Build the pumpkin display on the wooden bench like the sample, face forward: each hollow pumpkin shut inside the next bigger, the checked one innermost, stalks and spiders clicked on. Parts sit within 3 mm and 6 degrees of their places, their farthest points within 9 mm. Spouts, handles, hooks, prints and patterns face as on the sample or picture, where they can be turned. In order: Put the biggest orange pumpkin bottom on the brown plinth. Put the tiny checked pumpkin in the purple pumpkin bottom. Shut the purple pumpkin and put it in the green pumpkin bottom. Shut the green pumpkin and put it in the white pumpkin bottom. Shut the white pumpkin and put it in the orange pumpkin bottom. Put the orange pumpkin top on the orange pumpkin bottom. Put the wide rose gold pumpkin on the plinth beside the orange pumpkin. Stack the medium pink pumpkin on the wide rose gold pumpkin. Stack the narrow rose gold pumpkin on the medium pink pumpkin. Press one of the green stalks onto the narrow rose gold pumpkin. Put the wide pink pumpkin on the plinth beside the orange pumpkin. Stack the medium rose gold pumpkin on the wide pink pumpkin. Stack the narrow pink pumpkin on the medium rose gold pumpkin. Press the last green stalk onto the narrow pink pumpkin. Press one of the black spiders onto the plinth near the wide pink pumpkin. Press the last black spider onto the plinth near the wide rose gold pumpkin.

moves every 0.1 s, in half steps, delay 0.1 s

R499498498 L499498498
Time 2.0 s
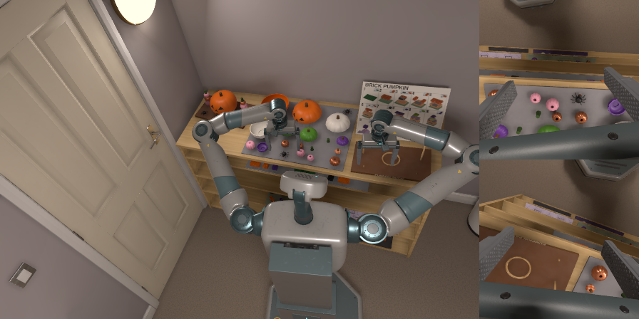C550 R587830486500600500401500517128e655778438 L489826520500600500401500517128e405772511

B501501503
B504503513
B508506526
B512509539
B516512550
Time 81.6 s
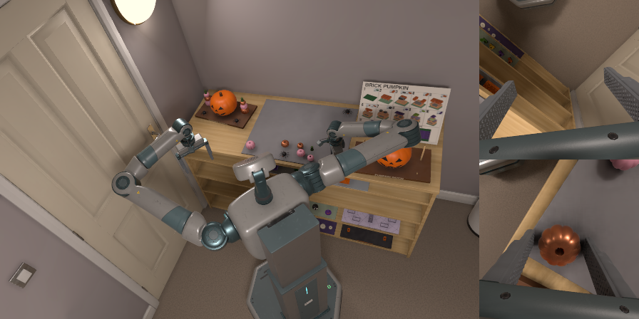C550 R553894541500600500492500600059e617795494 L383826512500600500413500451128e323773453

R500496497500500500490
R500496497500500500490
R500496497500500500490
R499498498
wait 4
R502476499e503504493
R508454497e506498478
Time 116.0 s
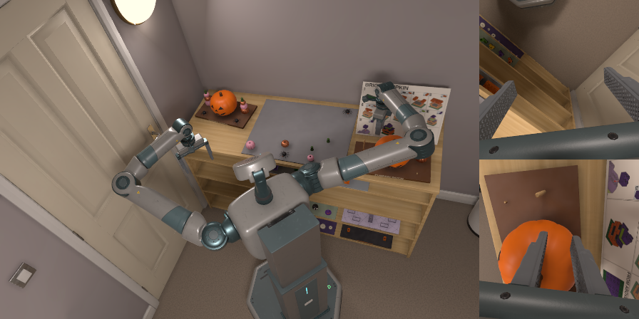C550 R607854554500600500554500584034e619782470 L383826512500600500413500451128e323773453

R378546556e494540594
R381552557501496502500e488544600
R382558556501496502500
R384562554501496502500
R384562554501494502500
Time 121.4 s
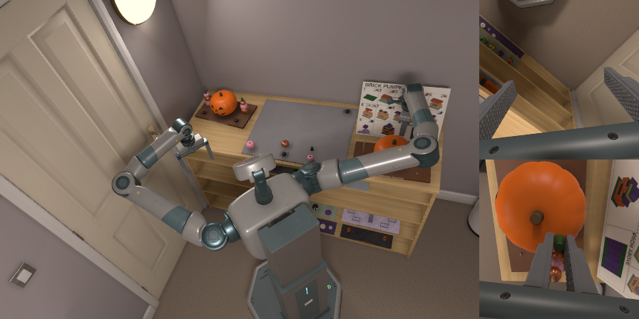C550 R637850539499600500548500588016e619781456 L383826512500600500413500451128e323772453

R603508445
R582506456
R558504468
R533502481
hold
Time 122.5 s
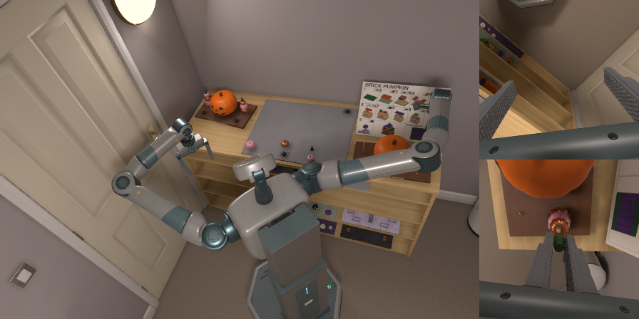C550 R659852528500600500548500588016e620784453 L382826512500600500413500451128e323772453

R500554497e507530503
R499542498
R499532498
hold
hold
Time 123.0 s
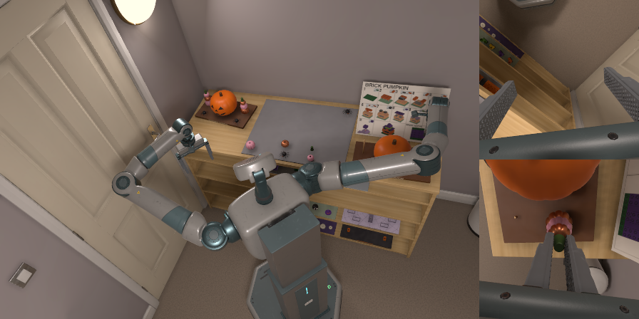C550 R659864528500600500548500588016e621789452 L383826512500600500413500451128e323773453

hold
hold
R500508497
R500516497
R500522497
R499520498
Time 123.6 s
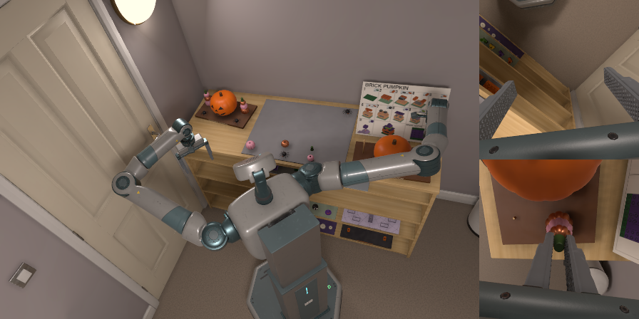C550 R659866528500600500548500588016e621790452 L382826512500600500413500451128e323773453

R499522498
hold
R499516498
R499508498
R500500497
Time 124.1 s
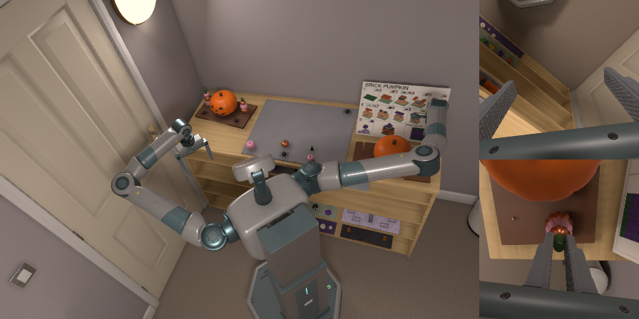C550 R659866528500600501548499588016e621790453 L382827512500600500413500451128e323773453

R500494497
R500492497
hold
hold
R498496497
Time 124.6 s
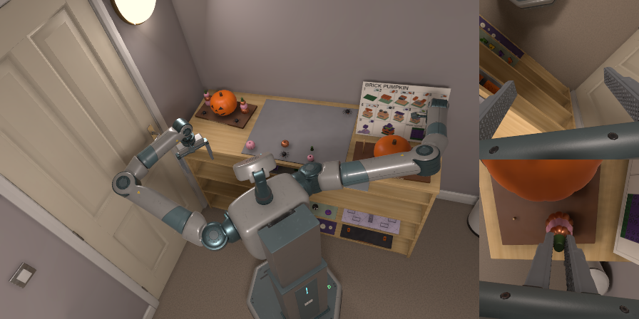C550 R659866528499600500548500588016e621789453 L383826512500600500413500451128e323773453

R498496497500500500500
hold
hold
hold
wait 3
R499498498500500500512
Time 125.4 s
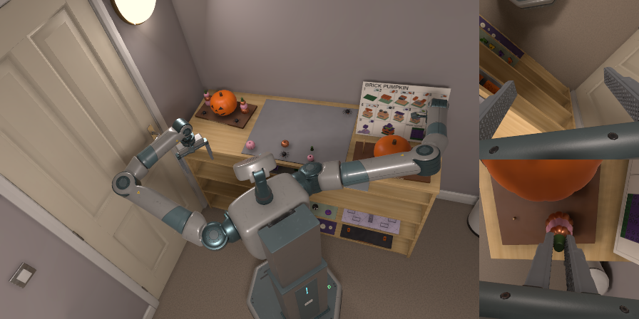C550 R659866528500600500548500588016e621789453 L383826512500600500413500451128e323773452

hold
hold
R500498497
hold
hold
hold
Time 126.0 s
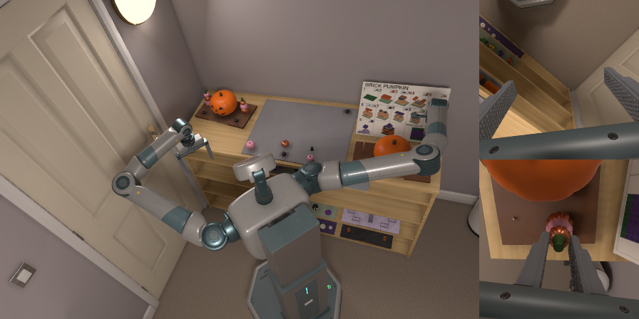C550 R659866528500600500548501588028e621789453 L383826512500600500413500451128e323773453

R496470498
R489444498
R465430506
R438434513
R407444525502502499500
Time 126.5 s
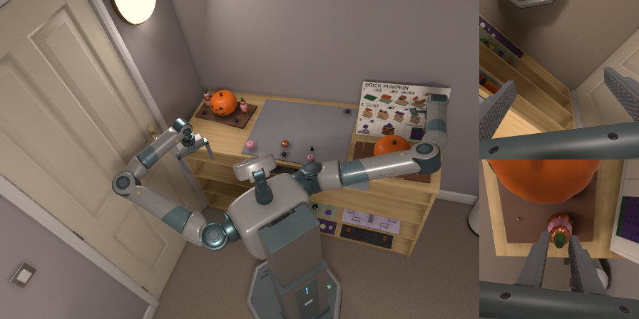C550 R656858529500600500548500588028e620786452 L383826512500600500413500451128e323773453

R389452531e492472496
R374464534500504500500e494478502
R370472535501502502540
R367484535500504503540
R367494535500502503529
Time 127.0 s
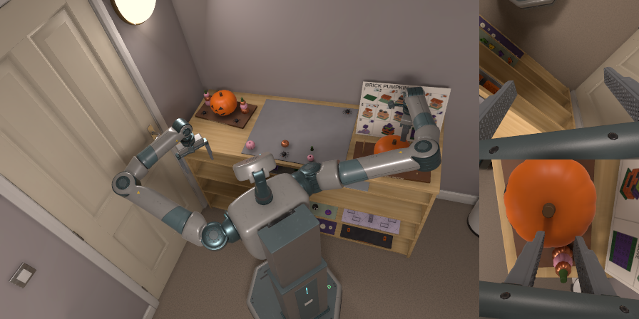C550 R632849536501600500549499587058e618779451 L382826512500600500413500451128e323773453

R365504536500504503500
R365510536
R367514535501504502500e503504552
R367518535
R370520535501502502500
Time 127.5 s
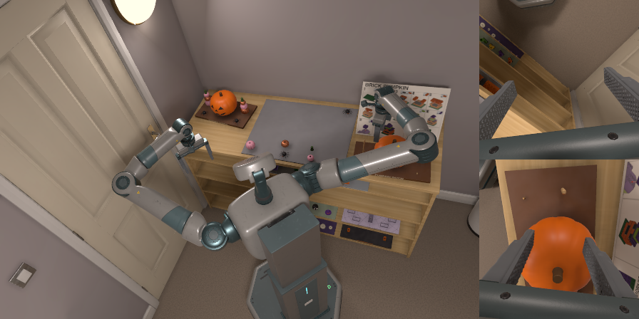C550 R604851544501600500552500586071e618777459 L382826512500600500413500451128e323773453

R368520536501502502500
R368520536501504502500
R367520535
R367520535e495540605
R369520533501502502500
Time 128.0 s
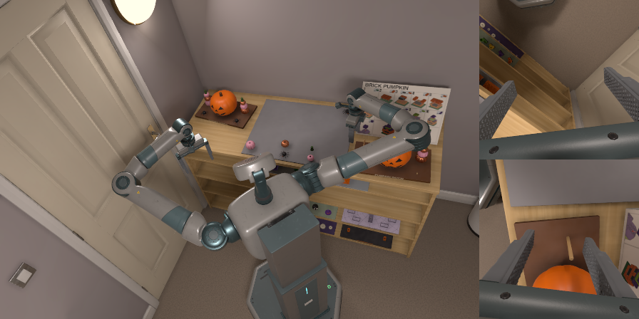C550 R576856552501600500553500585071e618779476 L382826512500600500413500451128e323773453

R370518535501504502500
R370520535
R368518536
R367520535501502502500
R367520535501504502500
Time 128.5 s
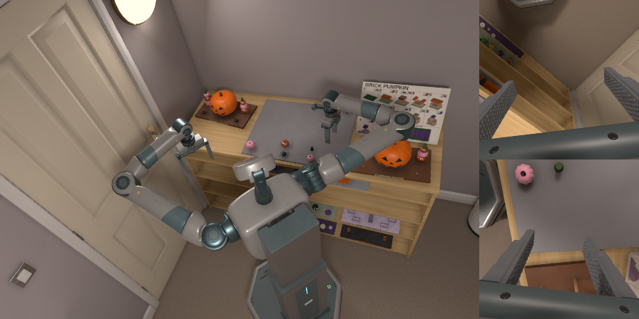C550 R548860559501600500555500584071e614792502 L383826512500600500413500451128e323773453

R369520533
R369520533500504500500e405624638
R368518536
R368518536500504500500e385586618
R367520535e387556604
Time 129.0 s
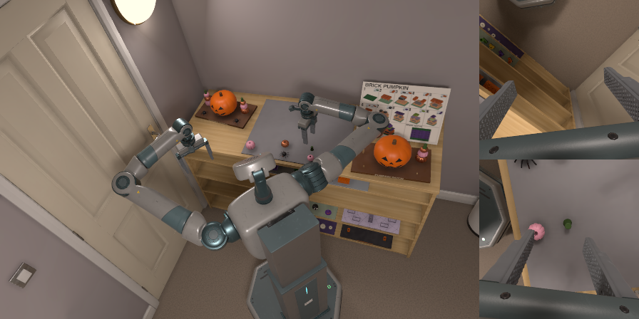C550 R520865567500600500557500582071e597818531 L383826512500600500413500451128e323772453

R369520533e389522593
R369518533503502500500e391498584
R370518535e390488577
R370518535501504502500e390484570
R370518535e385494563
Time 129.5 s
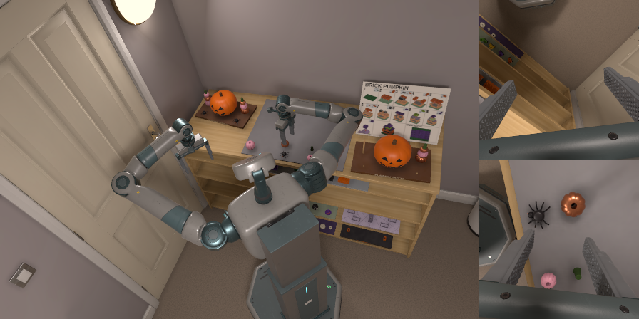C550 R491870575501600500559500581071e573824551 L382826512500600500413500451128e323772452

R368518536501504502500
R367520535
R369520533503504500500e374496544
R369520533e377490538
R371518534
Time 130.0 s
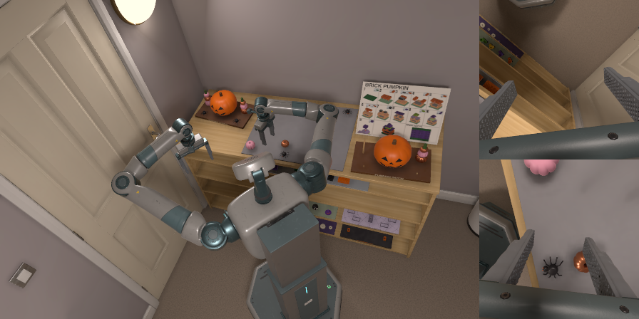C550 R463874583501600500561500579071e547824563 L382826512500600500413500451128e323772452

R380518532501502502500
R391516530
R416514524501502502500
R439510515
R467504509
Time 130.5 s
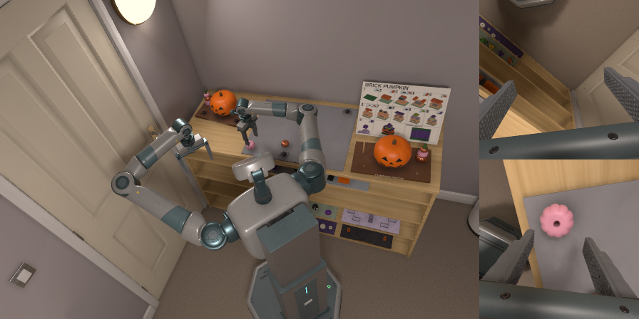C550 R441878589501600500562500578071e522823568 L382826512500600500413500451128e323772452

R485500503
hold
hold
hold
R499518498501502502500
R499540498
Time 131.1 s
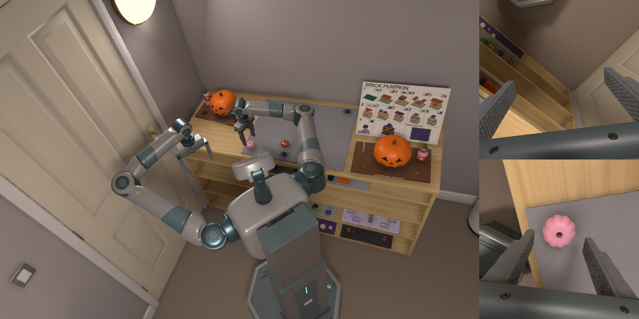C550 R437879590500600500562500578071e518823568 L382826512500600500413500451128e323772452

R500560500500504500500
R502564499
R500556500
R500544497
R500526497
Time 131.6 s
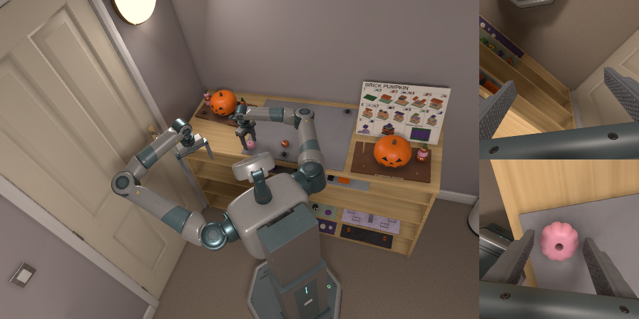C550 R437891590500600500564500577071e518829567 L382826512500600500413500451128e323772452

hold
hold
hold
R502498499500500500460
R502498499500500500460
R500498497500500500460
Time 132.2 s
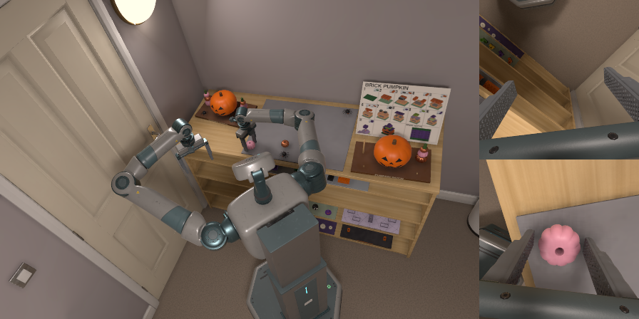C550 R437893590500600500564500577064e518830566 L382826512500600500413500451128e323772452

R500498497500500500490
R500498497500500500490
R500498497500500500490
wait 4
R503478498
R508458497
R530444491
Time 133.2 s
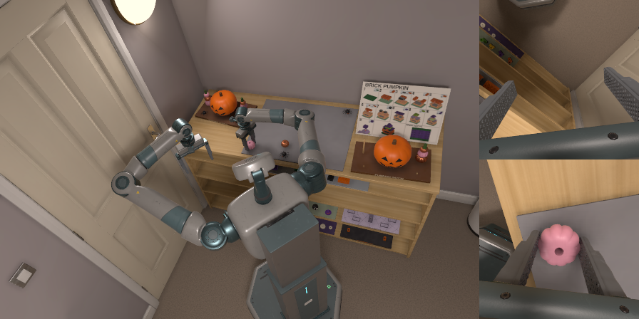C550 R437892590500600500564500577056e518830566 L382826512500600500413500451128e323772452

R559444482
R590446474500498500500
R611448466
R622448464
R628450462
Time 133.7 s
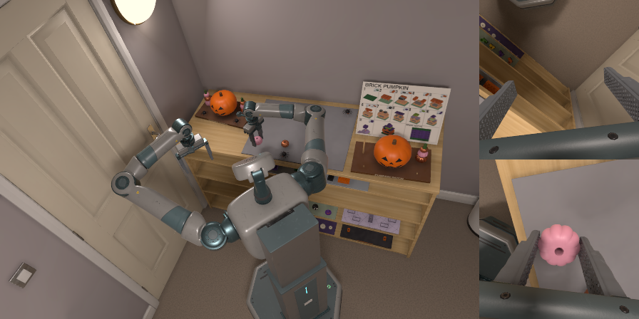C550 R452881586500600501563499578056e532825566 L382826512500600500413500451128e323772452

R628450462
R629450461497498500500
R629452461
R629454461
R629456461
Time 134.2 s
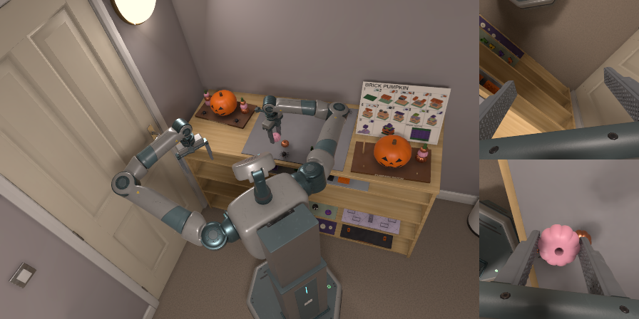C550 R477871579499600501563500578056e558820559 L382826512500600500413500451128e323772452

R629458461
R631460459
R631462459499498498500
R631466459
R631468459
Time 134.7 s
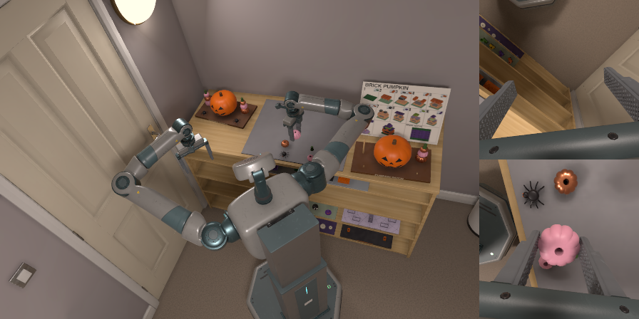C550 R507862571499600500562500578056e583814544 L383826512500600500413500451128e323772452

R631470459
R631472459500498500500
R632474461
R633476458
R633478458
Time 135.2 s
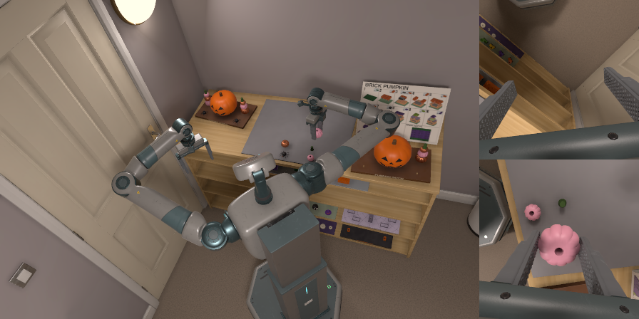C550 R536857563499600500561500579056e605808521 L383826512500600500413500451128e323773452

R631478459e556478380
R623480462500498497500
R611484466
R588488471
R564490479
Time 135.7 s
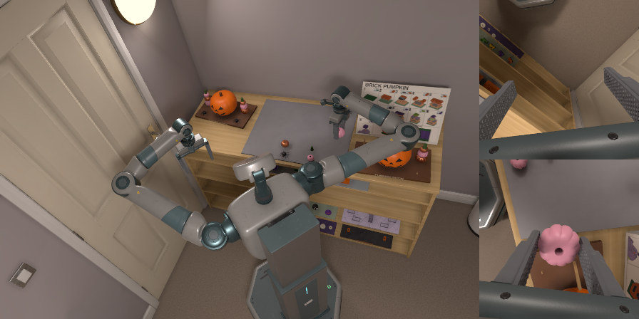C550 R562853556499600501560500580056e617803495 L383826512500600500413500451128e323772452

R535494487
hold
hold
hold
R523500494
R549502489
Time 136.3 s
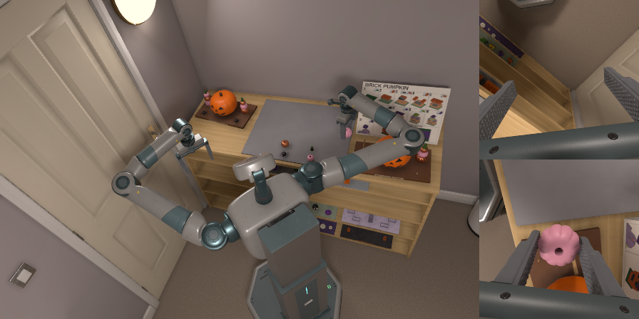C550 R569853554500600500560500580056e620801488 L382826512500600500413500451128e323772453

R574506486
R581506486e510500446
R575508488e507502455
R563510489e506504464
R557516491
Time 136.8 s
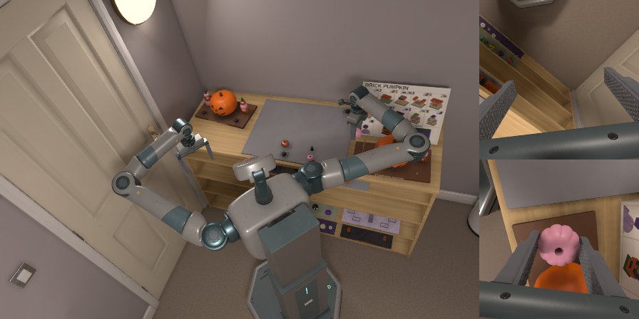C550 R582854552500600500560500580056e622801478 L383826512500600500413500451128e323773452

R552526490
R539534492500502500500
R520540493
R506536495
R500530497
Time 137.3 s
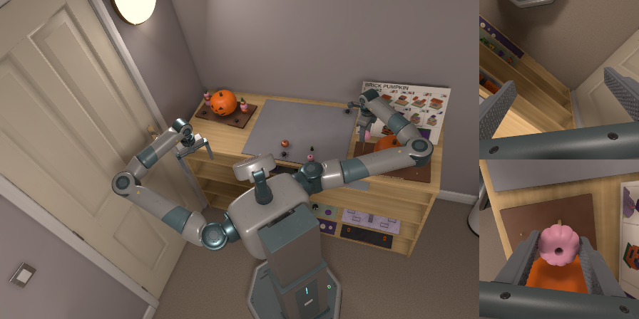C550 R592859551500600500561500580056e622801472 L383826512500600500413500451128e323773453

R500516497
hold
hold
hold
R499524498
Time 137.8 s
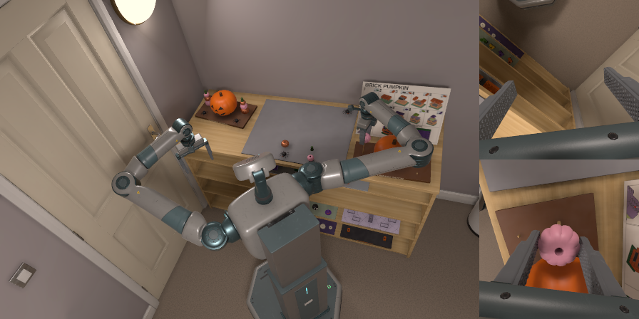C550 R592864551500600500561500579056e622801471 L382826512500600500413500451128e323773453

R499550498e501512504
R498578497
R500588497
R499592496
R500586497e500510510
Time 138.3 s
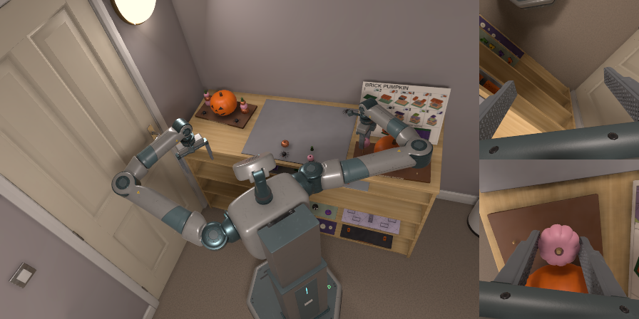C550 R592874551500600500561500579056e622802472 L383826512500600500413500451128e323772453

R500570497
R500550497
R500528497
hold
hold
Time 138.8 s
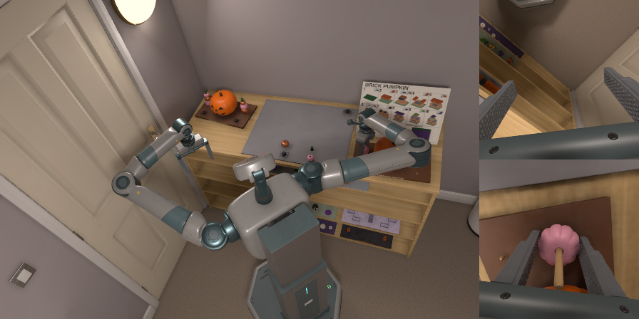C550 R592890551500600500561500579056e622804473 L383826512500600500413500451128e323772453

hold
R500498497500500500512
hold
hold
hold
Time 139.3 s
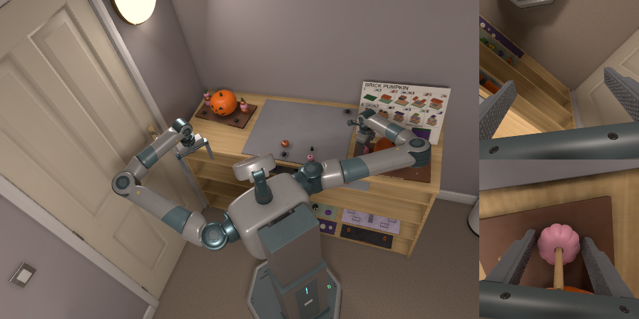C550 R593891551500600500561500579068e622804473 L383826512500600500413500451128e323772453

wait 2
R496472498
R494448499
R481430504500502500500
R463432510500506500500e498504518
R440448516500510500500
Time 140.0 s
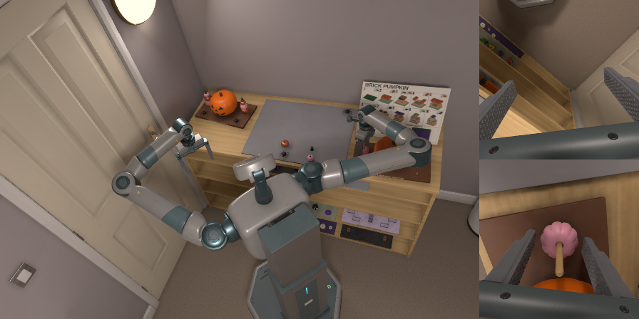C550 R591883551500600500561500579068e622802473 L383826512500600500413500451128e323772453

R426466524500514500500
R408478530500518500500
R390486535500520500500
R375488539500522500500
R368490539500524500494
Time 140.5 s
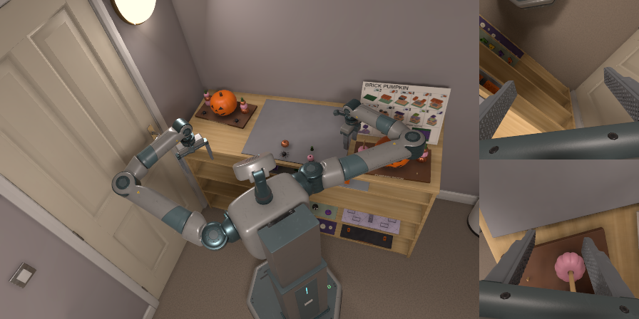C550 R573877558500600500570500571068e620804484 L383826512500600500413500451128e323772453

R366492540500526500500
R364492541501526502500
R366494543501526502500
R366496543501524502500
R367500542500524500500
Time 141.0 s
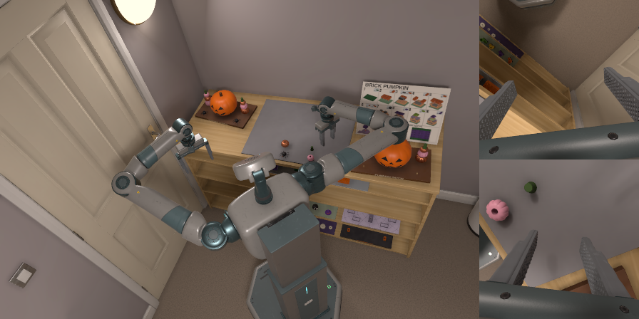C550 R544875567500600500582500557062e611807510 L383826512500600500413500451128e323772453

R366502540500524500500
R364504541500526500500
R364508541501526502500e401518612
R366512543501526502500e399512603
R369514541503524500500e392514596
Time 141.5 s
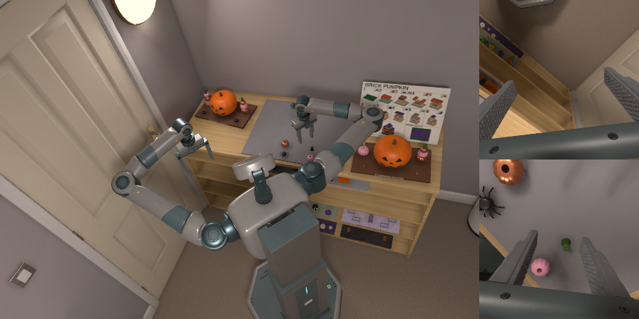C550 R515877576500600499591500540062e593812535 L382826512500600500413500451128e323772452

R378514539503522500500e393518585
R389512534503520500500e403518570
R413510526501516502500e420510553
R437508519501512502500
R463502510
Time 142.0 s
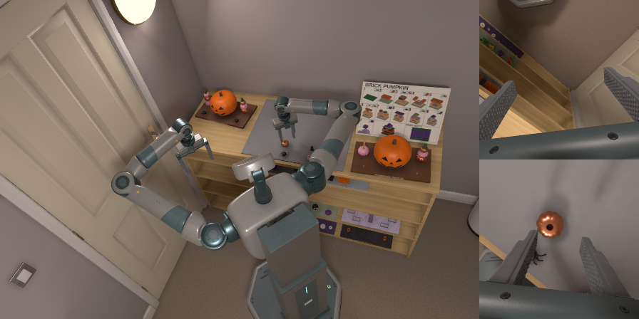C550 R492880584500600500597500526062e572815552 L382827512500600500413500451128e323772453

R482500503
hold
hold
hold
R500516497
R500534497500498500500
